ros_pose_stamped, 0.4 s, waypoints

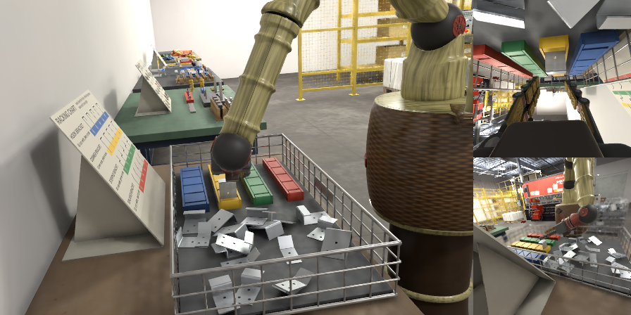R 564 229 128, 28 -84 -47, 95 32 0, 58. Base. Camera 264 1210 500, 26 -91 -31, -97 -25 -6
pose: {position: {x: 0.5644, y: 0.2287, z: 0.1279}, orientation: {x: 0.501, y: 0.695, z: -0.302, w: 0.419}}
gripper: {position: 0.0582}
base: {forward: 0.0000, left: 0.0000, turn_left: 0.000}

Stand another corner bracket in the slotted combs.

pose: {position: {x: 0.5406, y: 0.2607, z: 0.1189}, orientation: {x: 0.698, y: 0.660, z: -0.205, w: 0.188}}
gripper: {position: 0.0642}
base: {forward: 0.0001, left: -0.0001, turn_left: 0.000}
